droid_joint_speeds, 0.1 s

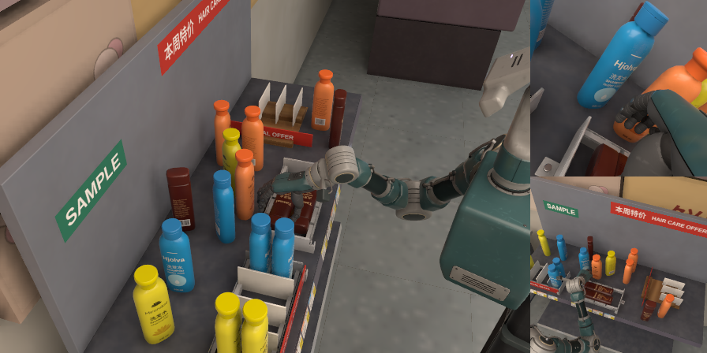R joints 31 15 -37 121 14 -89 32, 518 32 81, 17 13 -98, 94 28 20, 70, tips 15 5 124, 21 90 126, 4 90 125, -12 90 122, -28 92 108. Torso joints 673. Base. Camera 66 802 975, 41 -64 -65, -84 -55 1

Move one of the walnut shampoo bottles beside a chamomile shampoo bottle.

[-0.09, 0.03, -0.03, -0.03, -0.05, 0.12, 0.00, 0.27, 0.000, 0.000, 0.000, 0.000, 0.000, 0.000, 0.000, 0.000, 0.000, 0.000, 0.000, 0.000, 0.000, 0.000, 0.000, -0.001, 0.000, 0.000, 0.00]
